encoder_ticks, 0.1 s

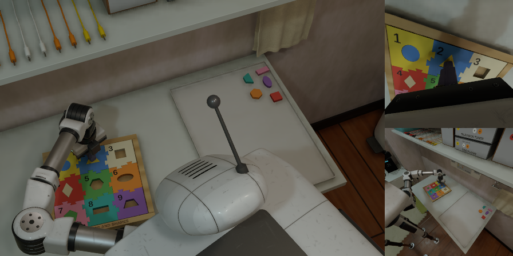R joints -54 96 94 106 86 84 -59, 731 10 39, 1 0 -100, 13 -99 0, 0. Torso joints 542. Base. Camera -118 264 1426, 45 -34 -83, -60 -80 1
1434,3136,3119,3256,3029,3009,1375,0,542,0,0,2048

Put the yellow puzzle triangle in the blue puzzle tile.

1433,3150,3101,3255,3010,3022,1377,0,542,0,0,2048
